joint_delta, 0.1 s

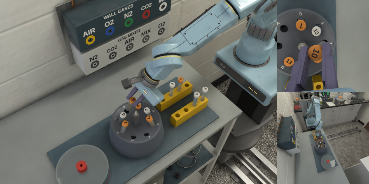R joints -22 38 -28 85 -1 31 157, 729 2 209, 55 -21 -81, 15 -93 34, 19. Torso joints 530. Base. Camera 1033 479 966, -35 -50 -79, -82 58 -1

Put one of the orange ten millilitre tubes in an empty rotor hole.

R510512507508510483496481
